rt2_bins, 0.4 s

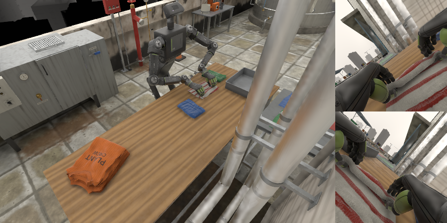R 501 -84 27, 50 11 -86, 84 16 51, 20, tips 14 28 125, 21 63 126, 4 63 126, -13 64 122, -28 66 110. L 499 77 32, 50 -13 -85, -84 14 -52, 18, tips 15 -30 124, 21 -63 125, 4 -63 125, -13 -63 121, -28 -66 110. Base. Camera 1288 -1254 1113, -54 49 -68, 70 71 -4

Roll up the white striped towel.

0 122 128 129 128 148 128 166 128 124 128 128 130 128 128 132 128 128 132 128 128 132 128 122 128 129 128 147 128 181 128 131 128 128 125 128 128 126 128 128 124 128 128 124 128 128 128 128
